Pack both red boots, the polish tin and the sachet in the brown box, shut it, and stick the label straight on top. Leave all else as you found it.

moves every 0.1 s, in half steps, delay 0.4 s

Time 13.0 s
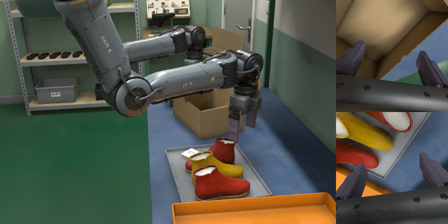C524 R550625495500600504563497577094e471572448 L523625591505600499440502420094e439577552

hold
R499500481496492495500 L500492504509514496500
R501502451490482488500 L501482514519534490500
R498504419485470481500 L501472519530552486500
R495502402480462478500 L506462519538562484500
R490498395476454478500 L509456516540568485500
R488494391473450479500 L513454514541570488500
R486490390470448480500 L514452508542568489500
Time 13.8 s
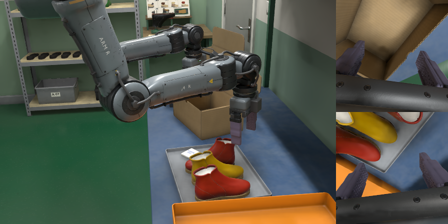C524 R550625485508600498552497585094e469574438 L524621594513599511424516437094e433577556

R480488392468446483500 L512454502543568491500
R474484396466444487500 L514454499544568494500
R473482397464442487500 L515456492545568497500e489414653
R474482409467446489500 L516460488542562497500e507416624
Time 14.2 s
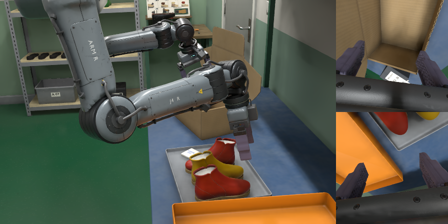C524 R548624464525596486523508597094e465575418 L526612597530591527408535485094e422574568

R475482419470454493500 L513468484536554496500e516428593
R475484432472460497500 L509472487533548497500e529430581
R478488448479468498500 L507478490528538499500e533440565
R482492461483476498500 L507482490521528500500e531456544
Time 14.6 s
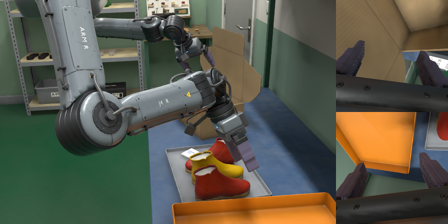C524 R542621442544587477482533593094e464563387 L529602596551579536417534544094e414558600

R484494466484478500500 L506488489518524500500
R483494468486480501500e530442478 L505488491518524500500
R481496472487480500500e534440482 L505488491516524500500
R482494470487480500500 L504488488516522500500
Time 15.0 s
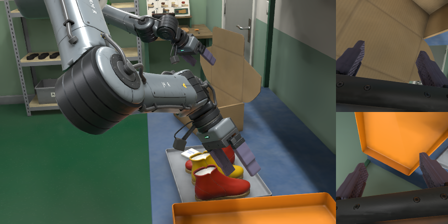C524 R537617429554581475460550576094e473542366 L531596592563570534437521575094e420543618

R479494466486478501500 L505488487519524499500
R479494466484478500500e546446504 L505490487519524499500
R480494469484480500500e547460514 L505490487518524500500
R478494470484480500500e536470513 L505490487518524500500
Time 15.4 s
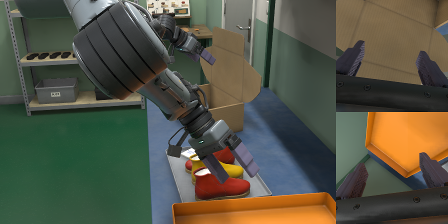C524 R533616422558578475449558563094e482527361 L532594590569565530452510587094e424537624

R481492467484480500500e504500502 L503492486519524499500
R488494476489486499500e487514495 L501496489512516499500
L499498497
R503500499
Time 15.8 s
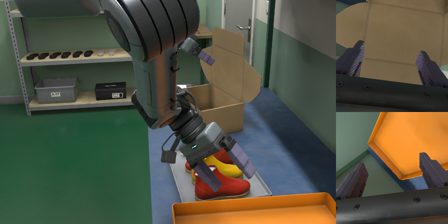C524 R529614415562575476440564547094e492516361 L533591587575561526469497595094e426534626

hold
R497500496497500501500 L499500497500502500500
R484494478487484502500e479504489 L502494488514518499500
R471488457477468501500e450506471 L506488476529536497500
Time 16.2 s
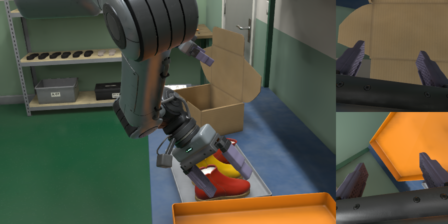C524 R527613411564573477436567538094e491516361 L533590586577559523479490597094e427532627

R456482438470458502500e426492461 L503488465537548499500
R453476432463450501500e406470450 L502488458542558497500
R450474428460446503500e383448447 L503490452546564495500
R445472428457444504500e372434455 L500496448548566494500
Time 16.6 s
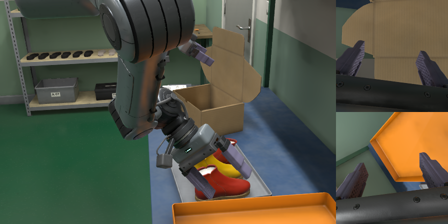C524 R525612408565573478433569528094e490516361 L534589584580557520488483598094e427532628

R445470428457444504500 L497500446547566493500
R446470431457444504500e394414482 L494502447546566490500e510480507
R449468434458444503500e418412493 L488508446544568489500e515472510
R448466436457444504500e444410502 L483512446542568489500
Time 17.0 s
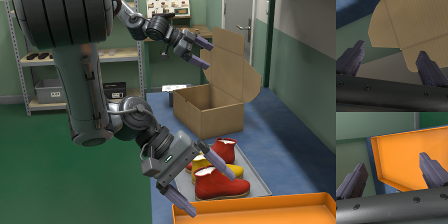C524 R513606391571568485430567475094e462506348 L534587573586551497533448578094e431523632

R453462439457444504500e461412509 L483514448542570486500
R454462442457446504500e466416513 L475518446537570486500
R456460443458446503500 L469520447534572484500
R460460447458448503500 L465522452532574483500
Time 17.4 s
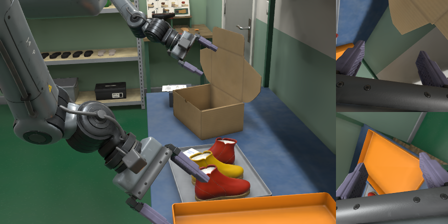C524 R502599378574567492446552434094e446492345 L532588562583549474556426538094e433519634

R464460453461450502500 L462520457527570483500
R472464463468458501500 L466516466520560484500
R480472474475468500500 L476512473512546486500
R490486488487484500500 L489506487506524494500
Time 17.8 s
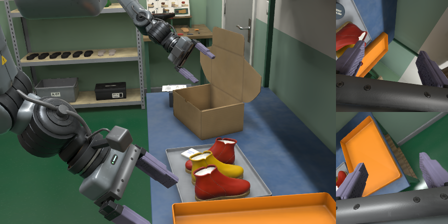C524 R492591365573568501479523405094e438473348 L526592550567551446552416485094e436516635

hold
R502500501500500500500
L502500501500500500500
hold
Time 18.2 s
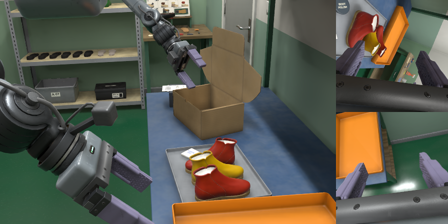C524 R487584358572569506508500400094e436461352 L520596543548553430530415457094e438517635

B500501500
B500506501
B500514503
B499523505
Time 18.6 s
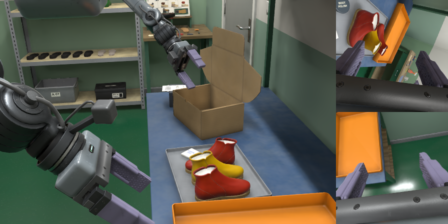C524 R487584358572569506508500400094e436461352 L520596543547553429529415456094e439517635

B499532506
B499540508
B499547510
B498553511
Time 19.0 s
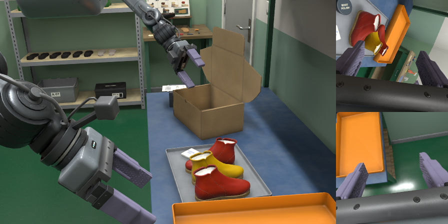C524 R487584362572569506509500400094e436461355 L519596548548553430530415456094e438517637

R499502502 B498559511
B498563512
B498566513
B498567514
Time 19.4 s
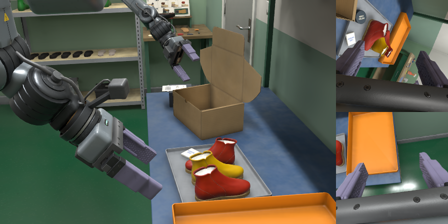C524 R489584382571569508511500401094e438461372 L516596569549553431531415457094e433517654

B498568514
B498568513
B498567513
B498564513
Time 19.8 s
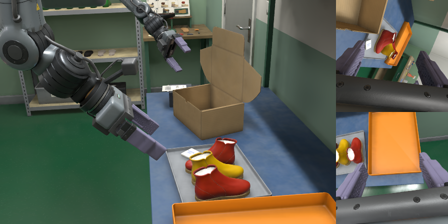C524 R490584412571569511515500401094e439461400 L510596600552553433532415458094e424517681

B498560512
B498555511
B498549510
B498542509
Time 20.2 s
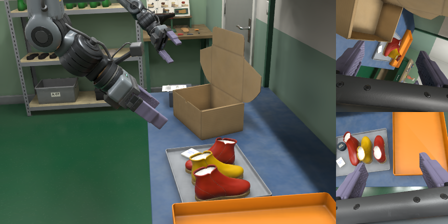C524 R490584445571570514519500402094e440461430 L502596633555553435534415460094e413517711

B499535507
B500527505
B500519504
B500510502
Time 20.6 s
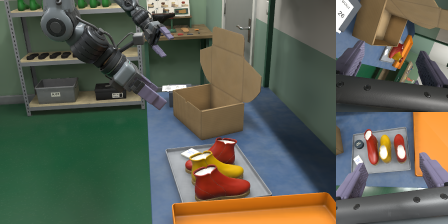C524 R489584470570570516522500403094e440461455 L495596659557553437536415461094e402517735

L499500497
hold
hold
hold
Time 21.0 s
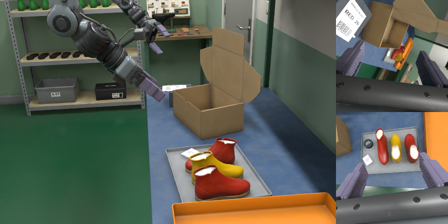C524 R488584482570569517524500403094e439461468 L491596671558553438536415461094e397517747

hold
L502504488510510494460
L507510474519518485460
L511512463526524480460
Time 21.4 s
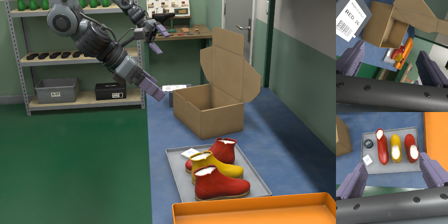C524 R488584482570569517524500403094e439461468 L491596670558553438536415461094e397517747

L510514456529530479500
L513516450529532479460
L513518446529532479470
L514520440528532481500
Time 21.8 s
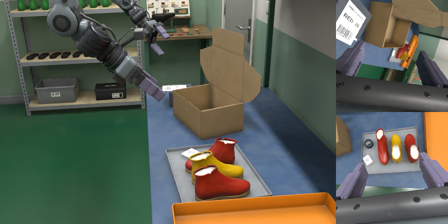C524 R488584482570569517524500403094e439461468 L492597667556555438526417450094e398520747

L517520434526534480500
L520522429526534480500
L519526426526536480500
L519526422526536482500
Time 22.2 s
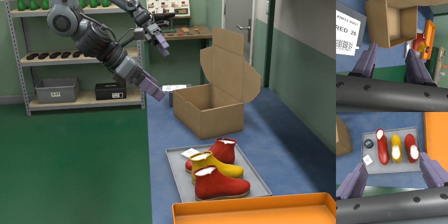C524 R488584482570569517524500403094e439461468 L495601655550560438498429430046e402531743

L521528418526536482500
L523528415523536483500
L523528415523538483500
L523528415523538483500
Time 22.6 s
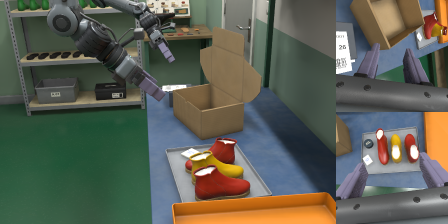C524 R488584482570569517524500403094e439461468 L499606639543565438468447422044e413544735

L523528415523538483500
L522526416523538483500
L523524419522538484500
L522528421522538484500
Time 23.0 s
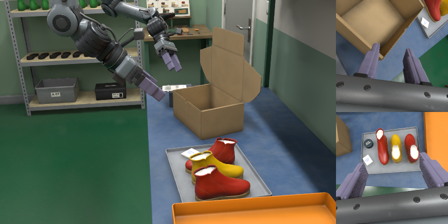C524 R488584482570569517524500403094e439461468 L504612620535571439440467427044e428555722

L523532424521538486500
L516540440517530489500
L512542461511520492500
L504528484506510497500
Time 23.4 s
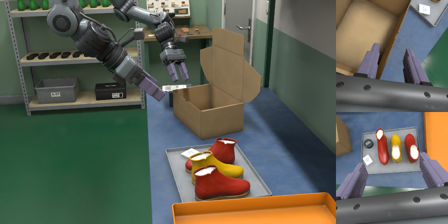C524 R488584482570569517524500403094e439461468 L509618602527577443418488444044e446559707

L502508496
L500500500
hold
L498504499
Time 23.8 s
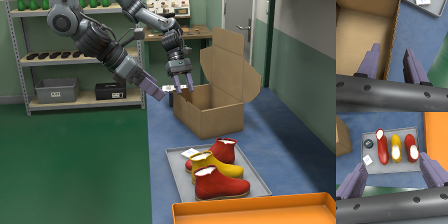C524 R488584482570569517524500403094e439461468 L512627590522582447408500462044e458559693

L500518500
L499532502
L499538502
L497542501
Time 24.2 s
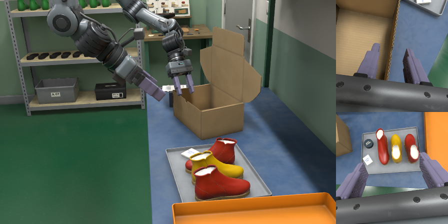C524 R488584482570569517524500403094e439461468 L512627590522582447408500462044e458558692

L498540499
L500532500
L500518500
hold
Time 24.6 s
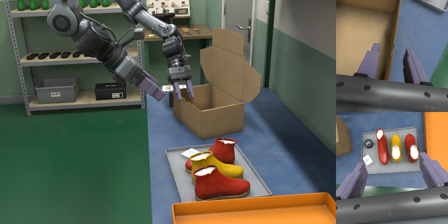C524 R488584482570569517524500403094e439461468 L512634590522582447408500462044e458559690

hold
hold
L502500501500500500460
L500500500500500500460
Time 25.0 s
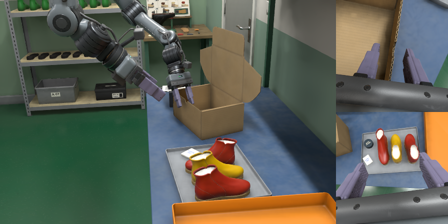C524 R488584482570569517524500403094e439461468 L512640590522582447408500462044e457561688

L500500500500500500460
hold
L500500500500500500465
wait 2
L500500500
hold
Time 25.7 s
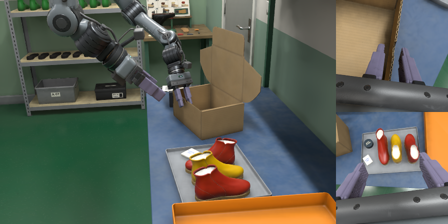C524 R488584482570569517524500403094e439461468 L512640590522582447408500462021e457561688

hold
L502500496500494500500
L505498491500488500500
L509498482500476500500
L513498475500466500500
L518498471500458500500e474524464
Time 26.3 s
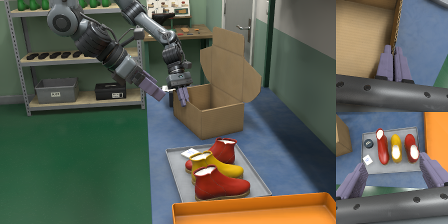C524 R488584482570569517524500403094e439461468 L512640590522582447408500462006e457561688

L523500469501452498500
L527500471501448498500
L529498475500448500500
L531498480500454500500
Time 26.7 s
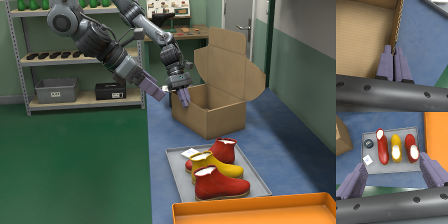C524 R488584482570569517524500403094e439461468 L514640587530582451415499447007e455563685

L526500485501462498500
L519500490501472498500
L512500495501482498500
L505500498
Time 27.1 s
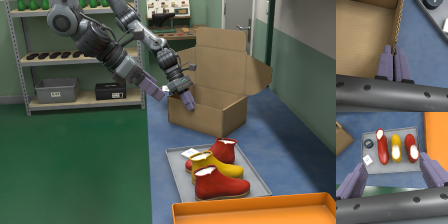C524 R488584482570569517524500403094e439461468 L519640581546582466441499419007e451567674

L503500499
L502500501500500500500
hold
L500500500500500500520
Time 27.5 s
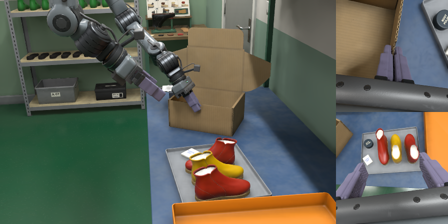C524 R488584482570569517524500403094e439461468 L524640578553582478461500408006e452567665

hold
hold
hold
hold
hold
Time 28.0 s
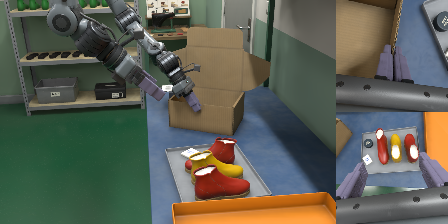C524 R488584482570569517524500403094e439461468 L524640578553582478461500408006e452567665

hold
hold
L499468502500500500540
L495432504498498499540
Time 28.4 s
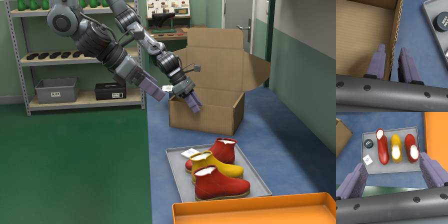C524 R488584482570569517524500403094e439461468 L524640578553582478461500408026e452567665

L485412515494496499540e485508546
L470408527490494497540e473510560
L455414542486490497527
L448424551481488497500
L443432560477486497500
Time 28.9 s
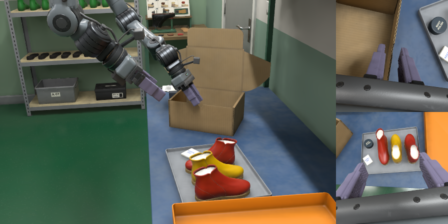C524 R488584482570569517524500403094e439461468 L523630579553581477462499408034e452567668

L442436567477486497500
L445442573476486498500e444488593
L450446577475486500500e430484589
L455452585476486503500
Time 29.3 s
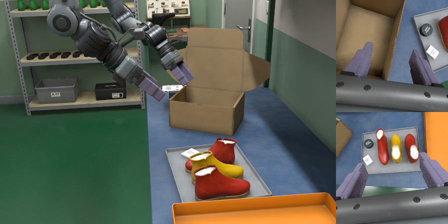C524 R488584482570569517524500403094e439461468 L513612588557577471469488406068e445568684

L463456591477484506500
L469460597477484506500
L474466600474486506500
L478476601473486508500
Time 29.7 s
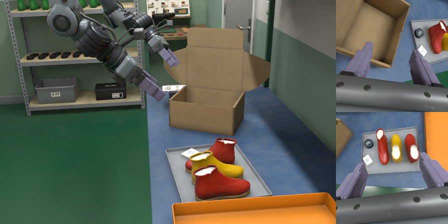C524 R488584482570569517524500403094e439461468 L502599605561571464479471407068e432566704

L481484603472486510500
L484492602468486513500
L487500604465484515500
L492508600461484518500
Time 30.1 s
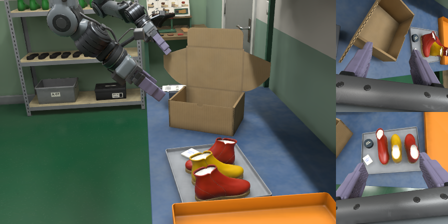C524 R488584482570569517524500403094e439461468 L495591626562566458491453412068e416555724

L495516590460482520500
L502518578458480523500
L505520564460482524500
L509516548466484521500
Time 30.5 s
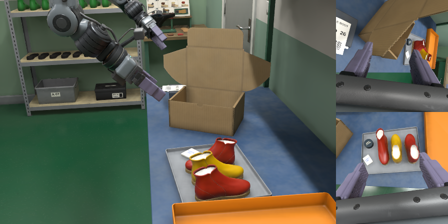C524 R488584482570569517524500403094e439461468 L492589649561561449507432427068e404532742

L507512533474488518500
L503508515487494511500
L502502505496498503500
hold
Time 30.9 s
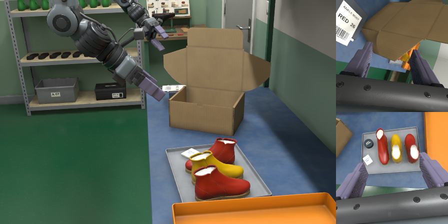C524 R488584482570569517524500403094e439461468 L492594666558555440528417452068e400518748

hold
hold
Re488500501
Re475500500
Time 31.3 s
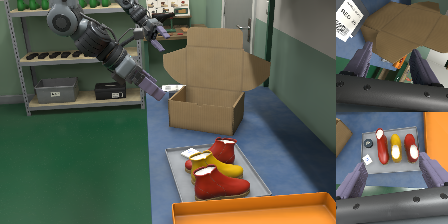C524 R488584482570569517524500403094e439461468 L493595669557553437536415461068e400517748

Re472498501
R503500504500502500476e477500501
R514502516500512500500e496506498
R524504531500522500500
R534506543502530501500
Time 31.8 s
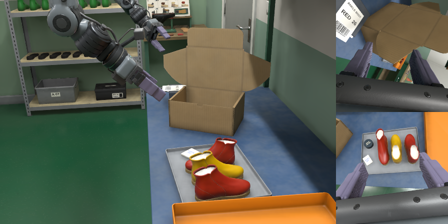C524 R488584482570569517524500403094e436461468 L493595669557553437536415461068e400517748

R540508548502534501500
R542510549499534502500
R542512549499534502500
R540518548500536500500
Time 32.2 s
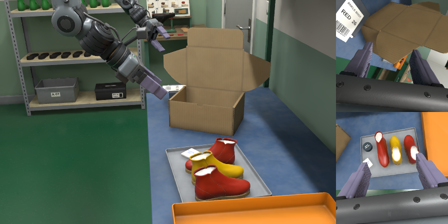C524 R491584485571569511515500401075e435462468 L493595669557553437536415461068e400517748

R540522548500536500500
R537528549500534500500 L500500500
R536532547500534500500
R534534543499532502500
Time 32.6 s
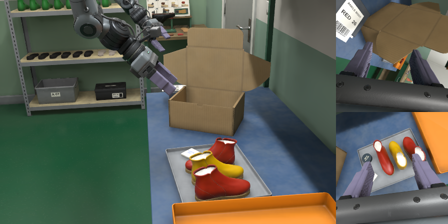C524 R500586496571570493489500401070e439472465 L493595669557553437536415461068e400517748

R531534539499530502500
R520536535501524503500e597596552
R508530527504514502500e587544546
R514512508500508500500e575496538
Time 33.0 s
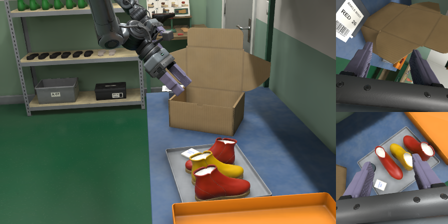C524 R509592507567570475464501407070e455495464 L493595669557553438536415461068e400517748

R514504496496506500500e558486527
R512506499498506499500e536496522
R505512507500506500500e524504515
R507512513500506500500e511490501
